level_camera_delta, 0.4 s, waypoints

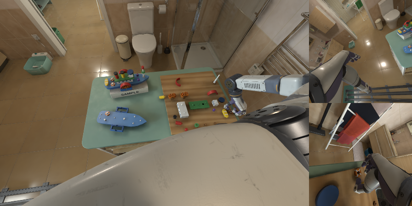R 496 690 329, -16 97 -21, 81 0 -59, 26, tips 17 19 107, 17 76 108, 6 43 74, -10 40 66, -21 39 59. L -578 176 1, 0 100 0, 39 0 -92, 96, tips 15 12 123, 21 -106 124, 4 -106 125, -13 -107 122, -28 -104 102. Base. Head -23 60. Camera 707, 0 87 50, 100 0 0

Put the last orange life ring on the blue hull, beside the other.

R500511500500500500491t500505500i501491500m500500500r500500500l499500500 L500500500 B500500500 E501500
